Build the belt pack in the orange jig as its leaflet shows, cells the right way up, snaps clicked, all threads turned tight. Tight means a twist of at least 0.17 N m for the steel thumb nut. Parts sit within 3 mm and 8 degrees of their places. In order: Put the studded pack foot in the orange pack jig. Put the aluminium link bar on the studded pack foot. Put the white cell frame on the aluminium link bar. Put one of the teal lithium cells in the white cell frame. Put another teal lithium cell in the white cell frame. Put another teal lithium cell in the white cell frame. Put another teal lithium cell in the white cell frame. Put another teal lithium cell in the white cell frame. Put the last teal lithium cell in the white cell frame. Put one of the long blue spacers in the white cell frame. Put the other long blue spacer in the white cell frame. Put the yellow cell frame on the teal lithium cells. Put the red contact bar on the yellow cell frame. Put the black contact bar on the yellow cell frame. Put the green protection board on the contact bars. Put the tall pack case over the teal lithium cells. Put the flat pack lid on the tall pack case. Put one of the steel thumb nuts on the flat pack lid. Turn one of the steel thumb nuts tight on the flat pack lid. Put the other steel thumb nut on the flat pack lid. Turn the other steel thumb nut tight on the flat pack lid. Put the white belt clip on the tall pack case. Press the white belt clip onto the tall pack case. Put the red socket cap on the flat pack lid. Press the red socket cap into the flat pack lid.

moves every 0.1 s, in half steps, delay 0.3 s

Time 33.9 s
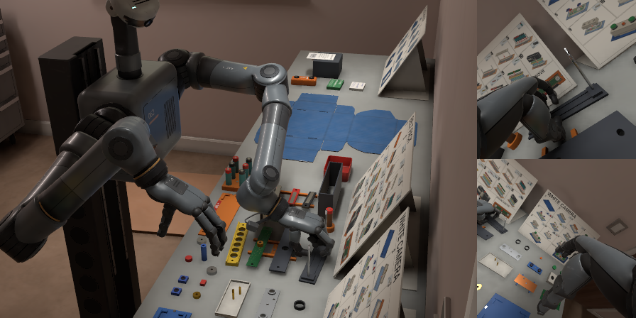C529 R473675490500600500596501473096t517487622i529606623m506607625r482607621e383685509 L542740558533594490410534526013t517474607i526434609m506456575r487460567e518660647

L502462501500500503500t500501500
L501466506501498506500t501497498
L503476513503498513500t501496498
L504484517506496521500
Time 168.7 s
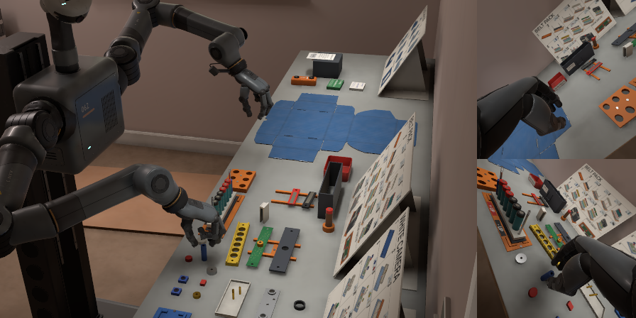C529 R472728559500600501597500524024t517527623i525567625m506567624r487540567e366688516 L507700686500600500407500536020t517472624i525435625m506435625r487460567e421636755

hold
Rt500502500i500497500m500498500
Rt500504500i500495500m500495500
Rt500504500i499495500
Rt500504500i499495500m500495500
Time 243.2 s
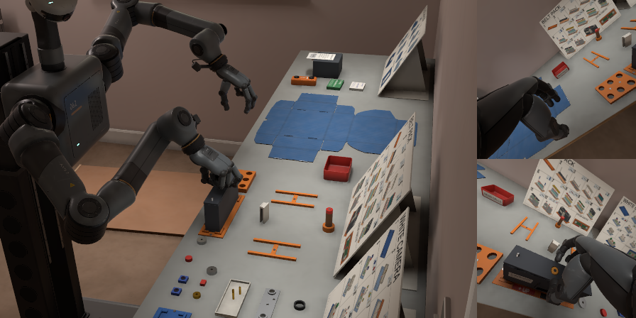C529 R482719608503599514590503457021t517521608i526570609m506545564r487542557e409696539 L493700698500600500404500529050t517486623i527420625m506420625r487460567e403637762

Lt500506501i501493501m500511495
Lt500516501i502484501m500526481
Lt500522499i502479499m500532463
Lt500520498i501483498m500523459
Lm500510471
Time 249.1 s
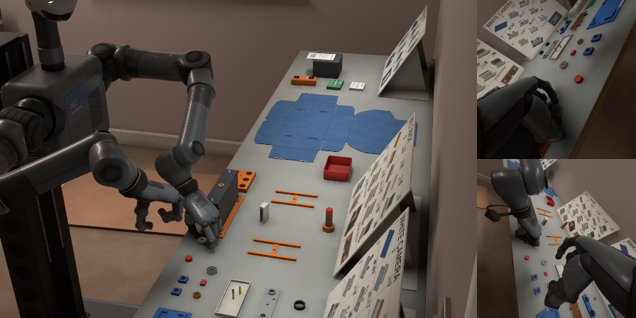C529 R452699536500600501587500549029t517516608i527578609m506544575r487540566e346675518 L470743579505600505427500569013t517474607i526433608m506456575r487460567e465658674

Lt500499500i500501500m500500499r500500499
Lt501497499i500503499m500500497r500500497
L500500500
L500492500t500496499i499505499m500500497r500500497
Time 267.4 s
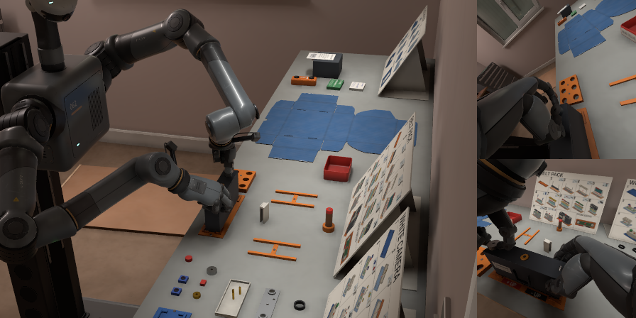C529 R478722593513586549597500474034t517521624i526571625m506571624r486543556e374698524 L486718629499600499497499400009t517472607i525438608m506455564r486458556e459628673

L501500498500610500500
L503500500498612499500
L503500500498612499500e485472575
L501500498500610500500
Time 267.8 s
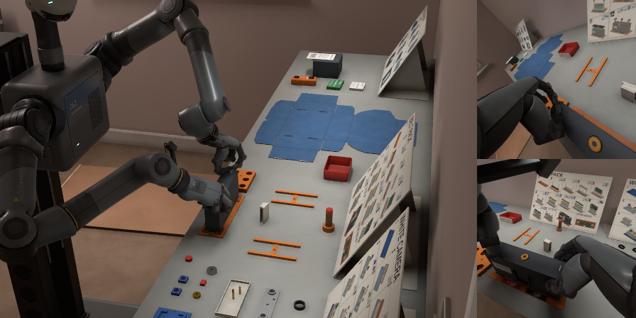C529 R478722593513586549597500474034t517521624i526571625m506571624r486543556e374698524 L487718629499600500426500433008t517471607i525438608m506455564r486457556e455618680

L503500497500606500500
L503500497498598499500t501497498i499505498e492504579
L501500498498562499500t501499499i500502499
Lt500501500i500499500
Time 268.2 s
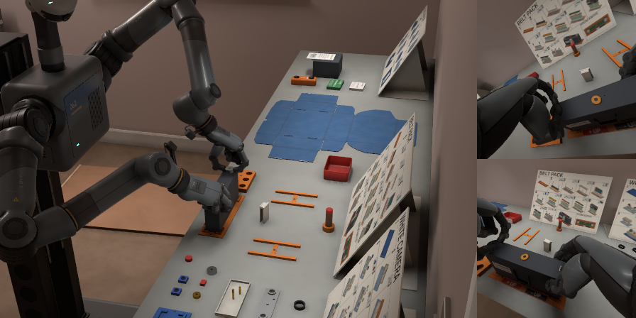C529 R478722593513586549597500474034t517521624i526571625m506571624r486543556e374698524 L488719629499600500400499498008t516471607i525438608m506455564r486457556e452612696

Lt500502500i500499500
L500500497500500500500t500502500i500498500
L500500500t500503500i500498500
Lt500506501i501494500m500500502r500501502
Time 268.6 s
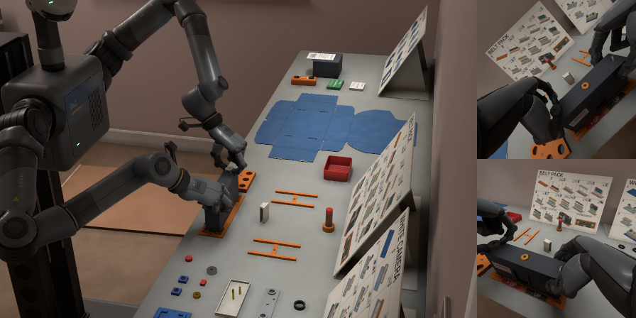C529 R478722593513586549597500474034t517521624i526571625m506571624r486543556e374698524 L488719629499600499410500543010t517472607i525437609m506455564r486457556e451613706

Lt500504500m500501505r500501505
Lt501502500m500500506r500501505
Lm500500506r500501506
Lm500500506r500501505
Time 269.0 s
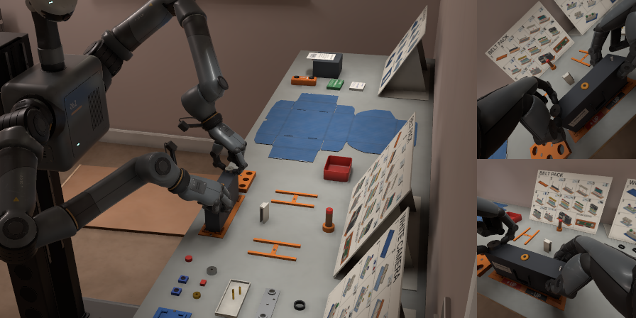C529 R478722593513586549597500474034t517521624i526571625m506571624r486543556e374698524 L488719629499600499410500544017t516477608i526433609m506455565r487458557e451613707

Lr500501504
L500498500500492500500m500500503
L500498500500456500500r500500501
L497500500502418501500m500500501r500500501
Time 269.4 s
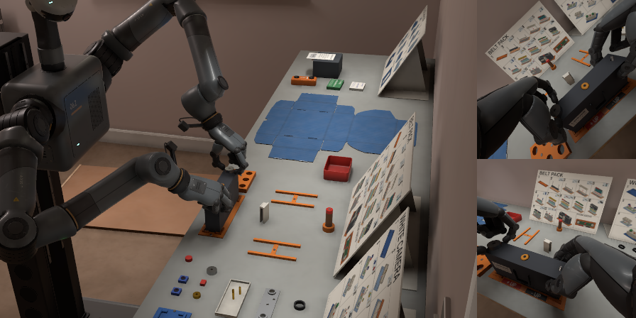C529 R478722593513586549597500474034t517521624i526571625m506571624r486543556e374698524 L488719629499600499410500543018t517478607i526430609m506456573r487460565e451613706

L496500499502398501500e509498414
L497500497500392500500
L497500497500390500500
L496502499502390501500
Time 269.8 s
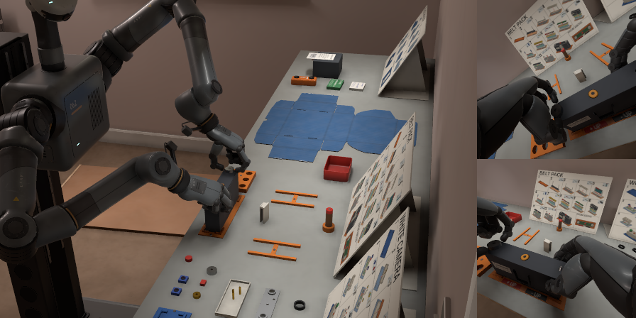C529 R478722593513586549597500474034t517521624i526571625m506571624r486543556e374698524 L488718629499600499400499504018t517478607i526430609m506456575r487460566e452613700

L496502499502392501500e512534432
L495502496502392501500
L497502497500392503500
L498500496500392503500
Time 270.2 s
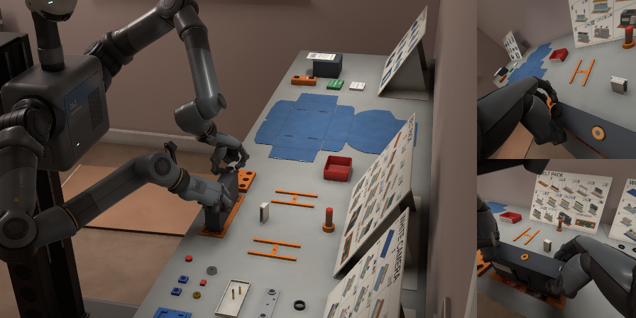C529 R478722593513586549597500474034t517521624i526571625m506571624r486543556e374698524 L487718629500600499428499431018t517478607i526430609m506456575r487460567e455616683

L500500497500392500500
L500502497500392500500e516546490
L503502497499394502500
L503500497499394502500
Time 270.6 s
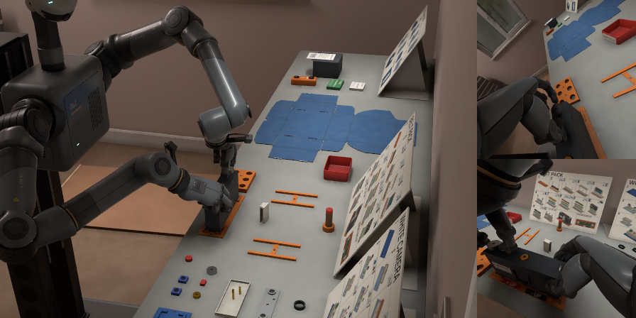C529 R478722593513586549597500474034t517521624i526571625m506571624r486543556e374698524 L486718628499600499500499400018t517478607i526430609m506456575r487460567e458626674

L503500497499392502500
L504502498499392502500
L504502498499392502500e514512555
L504500498499392502500
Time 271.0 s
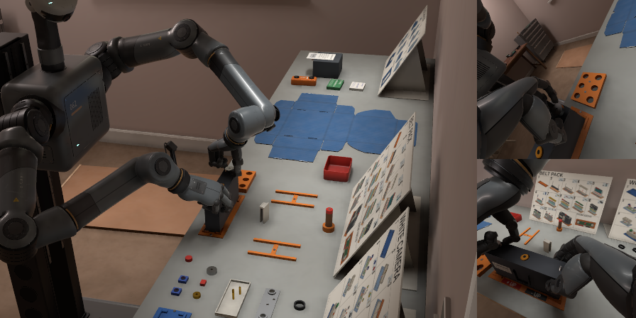C529 R478722593513586549597500474034t517521624i526571625m506571624r486543556e374698524 L486718628500600499564500423018t517478607i526430609m506456575r487460567e462636674

L506498499500392500500
L504500501500392500500
L504500501497392500500e488472591
L504500501497392500500
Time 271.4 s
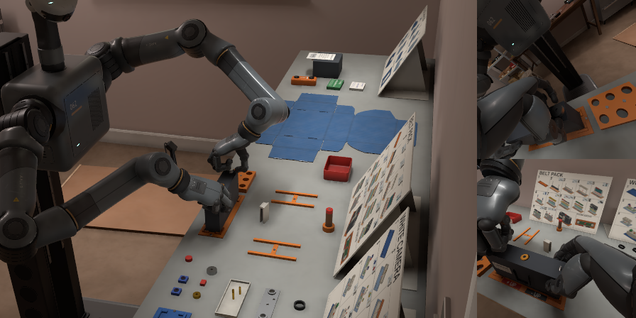C529 R478722593513586549597500474034t517521624i526571625m506571624r486543556e374698524 L487718627500600500600500503018t517478607i526430609m506456575r487460567e465639686

L503500503498392499500
L502500504498400499500
L500498503497436500500
hold
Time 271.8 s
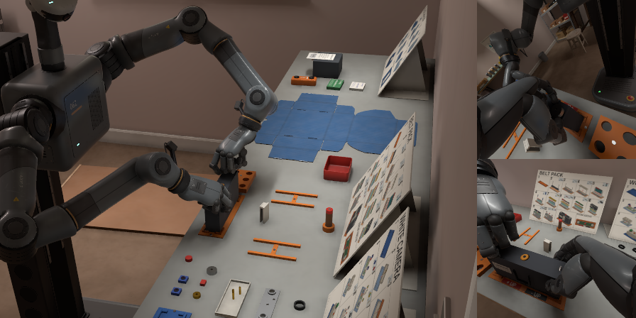C529 R478722593513586549597500474034t517521624i526571625m506571624r486543556e374698524 L488719627499600500567500574018t517478607i526430609m506456575r487460567e463634704

hold
hold
Lt500497500i500503500
Lt500495500i500505500
